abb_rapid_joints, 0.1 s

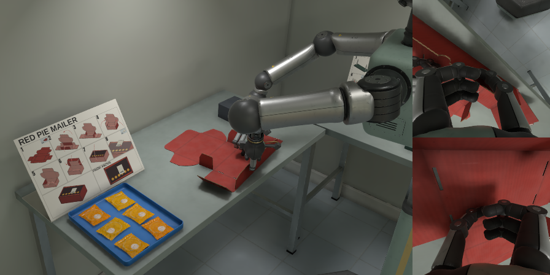R joints 80 17 -117 68 -42 13 55, 587 -35 16, 0 35 -94, -1 94 35, 0, tips 0 1 144, 23 11 108, 0 11 108, -23 11 108. L joints 78 35 -106 105 -54 -16 92, 483 88 60, 12 -23 -97, -45 86 -26, 0, tips 0 0 145, 23 -11 108, 0 -11 108, -23 -11 108. Torso joints 814. Base. Camera -124 1383 1051, 46 -72 -52, -84 -55 2
T_ROB_R: MoveAbsJ [79.5,16.7,-116.6,67.8,-41.8,13.2,55.2], vmax, fine, tool0;
T_ROB_R: g_MoveTo 0.0;
T_ROB_R: Set_thumb [0.0,1.1,143.7];
T_ROB_R: Set_index [23.0,11.2,108.2];
T_ROB_R: Set_middle [0.0,11.0,108.4];
T_ROB_R: Set_ring [-23.0,11.2,108.2];
T_ROB_L: MoveAbsJ [78.4,35.0,-106.4,104.6,-54.3,-15.8,91.9], vmax, fine, tool0;
T_ROB_L: g_MoveTo 0.0;
T_ROB_L: Set_thumb [0.0,0.3,145.2];
T_ROB_L: Set_index [23.0,-11.1,108.4];
T_ROB_L: Set_middle [0.0,-11.5,108.0];
T_ROB_L: Set_ring [-23.0,-11.1,108.4];
Set_torso [813.8];
Set_base [0.0,0.0,0.0];

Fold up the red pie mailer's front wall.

T_ROB_R: MoveAbsJ [77.9,15.5,-117.6,65.3,-41.5,13.5,54.6], vmax, fine, tool0;
T_ROB_R: g_MoveTo 24.2;
T_ROB_R: Set_thumb [0.0,-31.4,153.7];
T_ROB_R: Set_index [23.0,11.0,108.6];
T_ROB_R: Set_middle [0.0,10.9,108.4];
T_ROB_R: Set_ring [-23.0,11.0,108.6];
T_ROB_L: MoveAbsJ [79.0,33.4,-106.4,97.8,-53.7,-10.3,82.9], vmax, fine, tool0;
T_ROB_L: Set_thumb [0.0,-2.6,143.7];
T_ROB_L: Set_middle [0.0,-12.0,108.5];
Set_base [0.1,-0.1,0.0];
